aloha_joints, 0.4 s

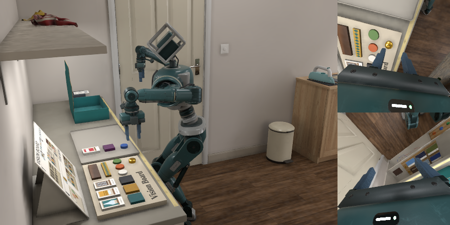R joints 120 88 -87 128 113 -115 45, 280 -360 204, 0 0 -100, 0 100 0, 110. L joints 70 124 -65 106 -77 95 -80, 184 595 143, 0 0 -100, -90 -43 0, 44. Torso joints 326. Base. Camera -95 2038 767, 7 -94 -33, -100 -7 -2
[1.228, 2.169, -1.142, 1.845, -1.349, 1.655, -1.401, 0.40, 2.093, 1.528, -1.510, 2.229, 1.970, -2.006, 0.791, 1.00, 0.326, 0.000, 0.000, 0.000]

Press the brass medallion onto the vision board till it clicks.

[1.235, 2.206, -1.067, 1.911, -1.303, 1.722, -1.353, 0.73, 2.092, 1.529, -1.510, 2.230, 1.970, -2.005, 0.790, 1.00, 0.326, 0.000, 0.000, 0.000]
